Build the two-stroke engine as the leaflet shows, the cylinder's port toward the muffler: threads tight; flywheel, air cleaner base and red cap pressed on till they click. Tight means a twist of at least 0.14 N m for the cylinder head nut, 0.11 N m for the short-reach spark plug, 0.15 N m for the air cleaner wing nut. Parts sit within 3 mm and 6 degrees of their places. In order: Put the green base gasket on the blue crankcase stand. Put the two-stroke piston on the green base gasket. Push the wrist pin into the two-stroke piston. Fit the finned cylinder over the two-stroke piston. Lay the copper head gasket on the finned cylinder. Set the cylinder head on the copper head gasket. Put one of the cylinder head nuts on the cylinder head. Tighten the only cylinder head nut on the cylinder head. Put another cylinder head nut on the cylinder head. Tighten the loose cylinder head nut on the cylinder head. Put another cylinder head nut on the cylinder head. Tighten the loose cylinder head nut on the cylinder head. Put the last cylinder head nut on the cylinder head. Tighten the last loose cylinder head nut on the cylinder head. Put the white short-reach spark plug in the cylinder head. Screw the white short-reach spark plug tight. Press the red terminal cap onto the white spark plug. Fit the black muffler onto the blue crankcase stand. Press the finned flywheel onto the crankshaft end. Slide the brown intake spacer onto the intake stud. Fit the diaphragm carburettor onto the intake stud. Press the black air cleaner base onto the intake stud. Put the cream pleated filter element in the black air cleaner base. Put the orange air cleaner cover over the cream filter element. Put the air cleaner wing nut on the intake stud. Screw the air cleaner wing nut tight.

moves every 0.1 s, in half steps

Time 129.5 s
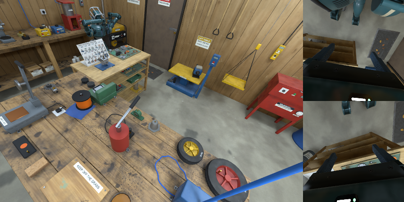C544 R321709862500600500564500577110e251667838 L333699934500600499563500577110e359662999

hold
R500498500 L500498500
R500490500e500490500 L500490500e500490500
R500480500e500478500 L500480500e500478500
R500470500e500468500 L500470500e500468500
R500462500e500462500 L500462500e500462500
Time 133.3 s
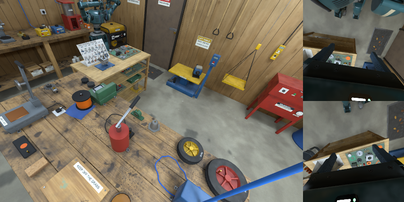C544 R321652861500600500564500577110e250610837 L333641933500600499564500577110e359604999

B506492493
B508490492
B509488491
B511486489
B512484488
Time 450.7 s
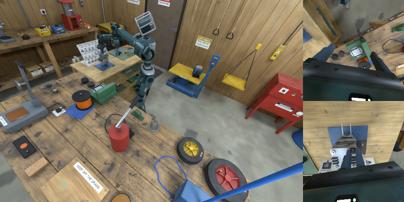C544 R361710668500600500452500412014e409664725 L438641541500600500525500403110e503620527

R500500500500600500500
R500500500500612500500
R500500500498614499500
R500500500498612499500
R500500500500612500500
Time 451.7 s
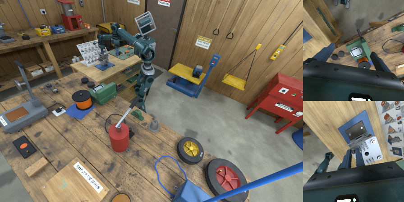C544 R361710668500600500447500585014e409666725 L438641541500600500525500403110e503620527

R500500500501612498500
R500500500500614500500
R500500500500614500500
R500500500500612500500
R500500500500612500500
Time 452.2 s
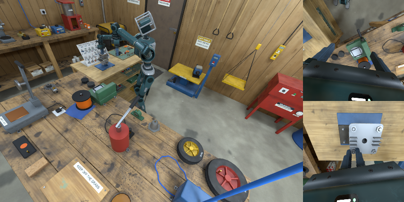C544 R361710668500600500547500588014e409668724 L438641541500600500525500403110e503620527

R500500500498614499500
R500500500498614499500
R500500500500612500500
R500500500500588500500
R500500500500544500500
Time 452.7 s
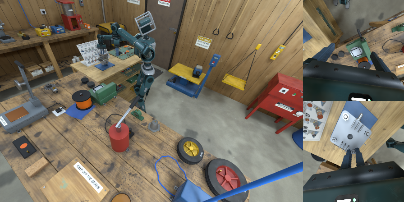C544 R361710668500600500599500517014e409670723 L438641541500600500525500403110e503620527

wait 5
R500502500
hold
hold
R500502500500500500510
hold
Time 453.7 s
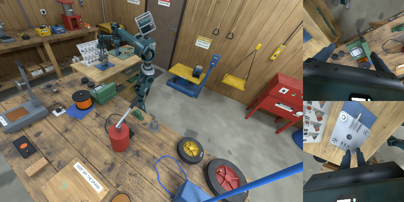C544 R361710668500600500599500516022e409670723 L438641541500600500525500403110e503620527

R500494500
R496482501
R496478501500476500500
R497484503499432502492
R499494502499400502495
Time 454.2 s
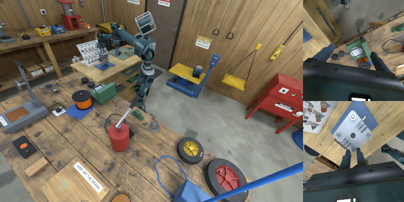C544 R361707668500600500589500546015e409668723 L438641541500600500525500403110e503620527

R500500500500388500500
R498500499500386500500
R500500500499386502500
R500500500499388502500
R500500500502388501500
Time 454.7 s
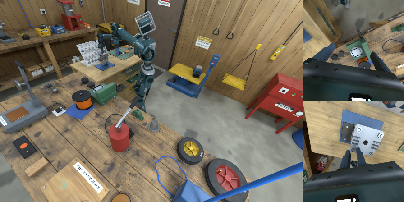C544 R361707668500600500504500600019e409666724 L438641541500600500525500403110e503620527

R501500498502388501500
R501500498500388500500
R500500500500386500500
R499500502500386500500
R500500500500388500500
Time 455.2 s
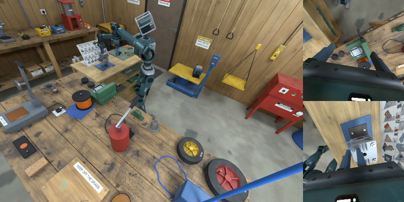C544 R361707668500600500415500553019e409665724 L438641541500600500525500403110e503620527

R500500500500388500500
R500500500500386500500
R500500500500386500500
R500500500500388500500
R500500500500388500500
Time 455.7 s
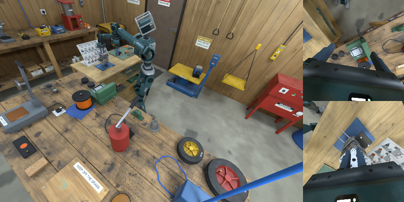C544 R361707668500600500411500454019e409664724 L438641541500600500525500403110e503620527

R500500500500388500500
R500500500500388500500
R500506500500412500500
R500518500500456500500
R500520500
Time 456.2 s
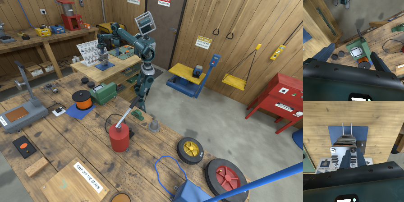C544 R361709668500600500464500407019e409664725 L438641541500600500525500403110e503620527

hold
R500502500
hold
hold
R499500502500500500481
hold
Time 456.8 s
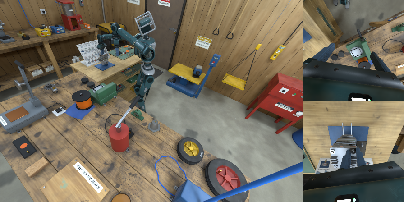C544 R361710668500600500464500407015e409664725 L438641541500600500525500403110e503620527

hold
hold
R500500500500524500500
R500500500500570500500
R500500500500602500500
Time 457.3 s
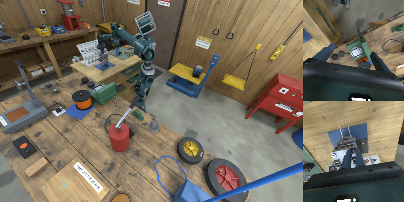C544 R361710668500600500435500424014e409665725 L438641541500600500525500403110e503620527

R500500500500610500500
R500500500500612500500
R500500500500612500500
R500500500500614500500
R500500500498614499500
